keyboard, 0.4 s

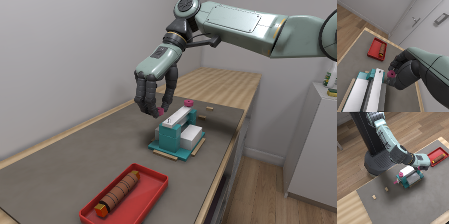R -22 201 471, -1 100 1, -71 0 -70, 21, tips 20 35 148, 31 76 150, 8 75 150, -13 51 68. Camera 334, 1 41 91, 100 -2 0

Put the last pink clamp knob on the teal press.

> d24 r7 s20 k1 q30 x15
